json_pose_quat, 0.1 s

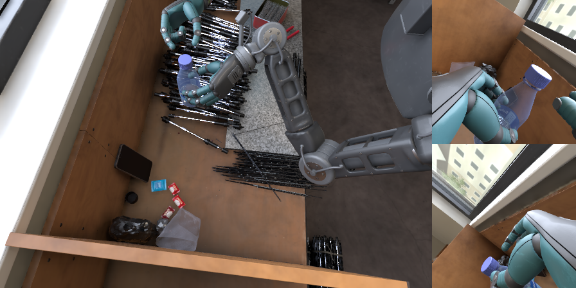R 590 44 331, -29 94 -15, 95 30 0, 23, tips 15 20 124, 15 73 125, 6 44 74, -10 41 65. L 574 95 242, 88 -4 -47, -5 -100 0, 43, tips 15 -17 124, 21 -75 125, 4 -76 125, -12 -74 121. Base. Camera 468 478 775, 4 -39 -92, -99 -11 0
{"right": {"position": [0.590, 0.044, 0.331], "rotation": [0.525, -0.450, -0.610, -0.386], "gripper": 0.023, "thumb": [0.015, 0.020, 0.124], "index": [0.015, 0.073, 0.125], "middle": [0.006, 0.044, 0.074], "ring": [-0.010, 0.041, 0.065]}, "left": {"position": [0.574, 0.095, 0.242], "rotation": [0.012, 0.856, -0.023, 0.516], "gripper": 0.043, "thumb": [0.015, -0.017, 0.124], "index": [0.021, -0.075, 0.125], "middle": [0.004, -0.076, 0.125], "ring": [-0.012, -0.074, 0.121]}, "base": [0.000, 0.000, 0.000]}

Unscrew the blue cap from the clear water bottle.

{"right": {"position": [0.580, 0.074, 0.328], "rotation": [0.523, -0.465, -0.584, -0.411], "gripper": 0.022, "thumb": [0.015, 0.017, 0.124], "index": [0.015, 0.076, 0.125], "middle": [0.006, 0.044, 0.075], "ring": [-0.010, 0.041, 0.066]}, "left": {"gripper": 0.028, "thumb": [0.016, -0.043, 0.118], "index": [0.021, -0.060, 0.122], "middle": [0.004, -0.068, 0.123], "ring": [-0.012, -0.070, 0.121]}}
